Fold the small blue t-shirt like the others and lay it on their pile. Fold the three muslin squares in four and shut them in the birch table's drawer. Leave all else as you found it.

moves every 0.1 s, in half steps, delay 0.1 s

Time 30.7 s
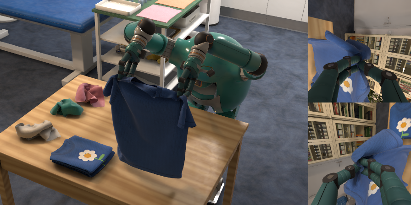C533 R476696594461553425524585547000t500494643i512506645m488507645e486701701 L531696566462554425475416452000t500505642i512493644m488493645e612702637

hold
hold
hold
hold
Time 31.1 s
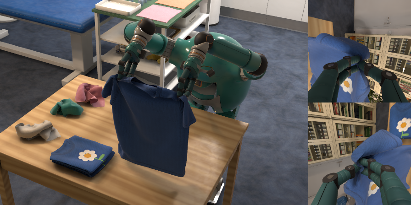C533 R476696594461553425524585547000t500494643i512506645m488507645e486701701 L531696566462554425475416452000t500505642i512493644m488493645e612702637

R507508515 L507508515
R517518533502500498500 L517518535
R527528554504500498500 L529528554502500500500
R536534569506500497500 L536534569506500497500
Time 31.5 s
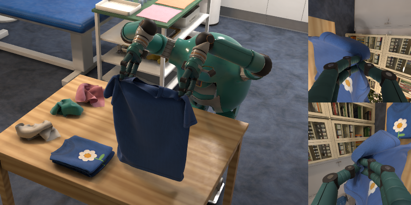C533 R479699598462554425525584548000t500494643i512506645m488507645e482701704 L533699571462553425476415452000t500505642i512493644m488493645e617703636

R539534579508500495500 L541534577508500495500e560496499
R539532581509500493500 L541530579510500495500
R539530579511500493500e473492540 L541528579512500495500
R539532577513500493500 L539530579513500493500
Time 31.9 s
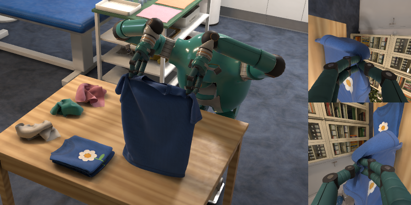C533 R488707617464559428527580553000t500494643i512506645m488507645e471701715 L543707589463559428473419447000t500505642i512493644m488493645e632703635

R537536575517500492500 L537536577515500491500
R534540573517500491500 L534540573517500491500
R530544570519500490500 L532544568519500490500
R528548566519500490500 L530546564519500490500
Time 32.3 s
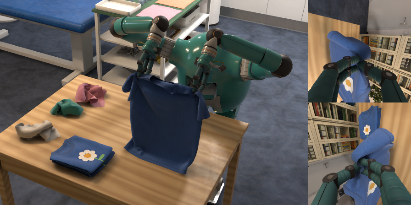C533 R495715633467569436532572562000t500494643i512506645m488507645e467702721 L550715605467569435469428439000t500505642i512493644m488493645e638703635

R527550560521500490500 L527550562521500488500e514498503
R527552558521500490500 L527552558521500488500
R525554556521500488500 L525552554521500490500
R523556552521500488500e489506513 L525554552521500490500
